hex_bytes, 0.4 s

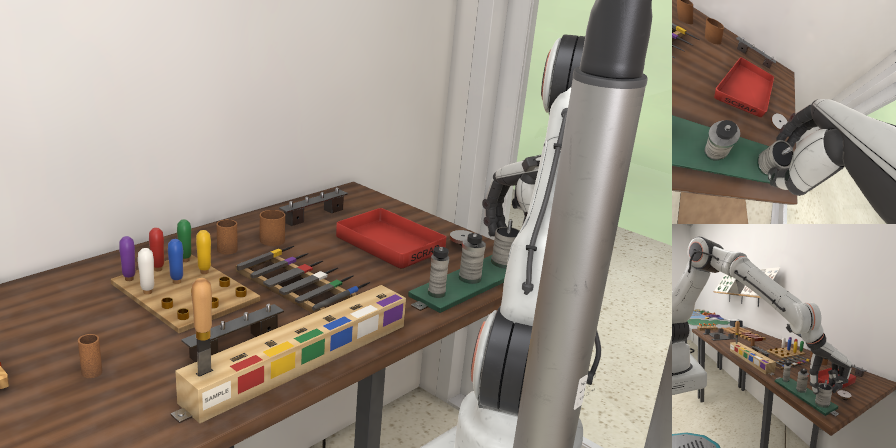R 372 634 1418, -2 100 2, -45 -3 89, 50, tips 22 31 177, 34 102 178, 9 102 178, -14 57 94, -30 55 84. Base. Camera 1512, 2 40 91, 100 -4 0

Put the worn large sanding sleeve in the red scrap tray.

800800800800800800C1D7FF8417F67F77EF8018067E97F780180D7DA80580F7DA800800800
